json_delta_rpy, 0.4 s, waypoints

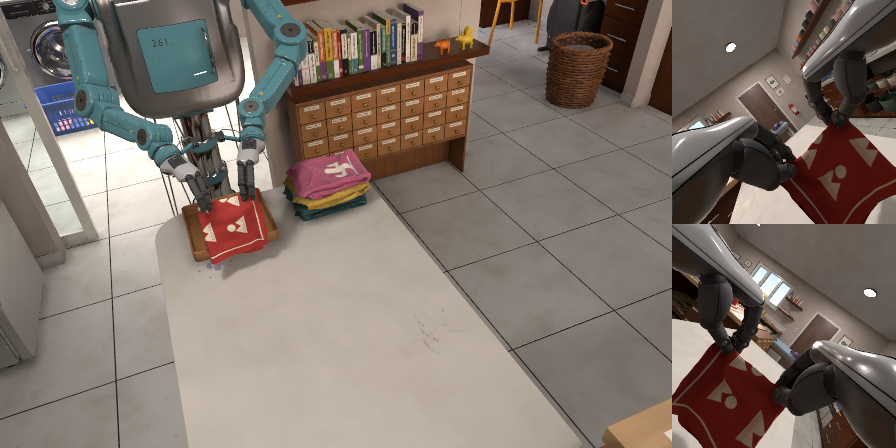R 678 -43 201, 45 20 -87, 85 19 48, 0, tips 15 44 122, 18 59 125, 4 56 123. L 676 60 200, 45 -19 -87, -86 17 -48, 0, tips 17 -44 123, 24 -56 126, 5 -54 124. Base. Camera 1743 -47 899, -76 23 -61, 34 94 -7

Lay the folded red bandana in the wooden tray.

{"right": {"position": {"x": -3.2, "y": 0.4, "z": -28.8}, "rotation": {"roll": 0.1, "pitch": -0.9, "yaw": 0.0}, "thumb": {"thumb_x": 2.6, "thumb_y": 21.6, "thumb_z": -10.4}, "index": {"index_x": 1.2, "index_y": -19.2, "index_z": -8.0}, "middle": {"middle_x": 0.2, "middle_y": -5.9, "middle_z": -2.8}}, "left": {"position": {"x": -3.2, "y": 0.2, "z": -28.4}, "rotation": {"roll": -0.3, "pitch": -0.8, "yaw": 0.1}, "thumb": {"thumb_x": 2.0, "thumb_y": -23.9, "thumb_z": -11.9}, "index": {"index_x": -4.5, "index_y": 19.4, "index_z": -9.3}, "middle": {"middle_x": 0.2, "middle_y": 8.0, "middle_z": -4.0}}, "base": {"forward": 0.0, "left": -0.4, "turn_left": 0.0}}
